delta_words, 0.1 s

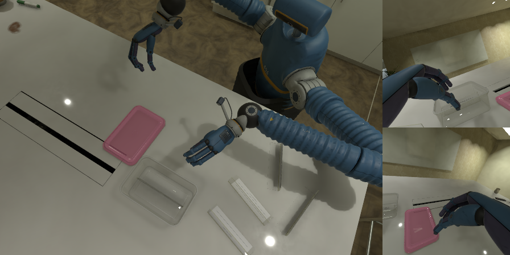R -140 691 598, -1 85 -52, -97 -13 -21, 26, tips 15 21 145, 23 62 143, 6 62 143, -11 62 138. L 23 774 301, -70 69 -18, 37 58 73, 40, tips 15 -14 144, 23 -69 142, 6 -69 142, -10 -70 138. Camera 1974, 3 89 45, 100 -3 0

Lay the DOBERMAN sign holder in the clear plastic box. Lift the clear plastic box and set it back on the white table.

done
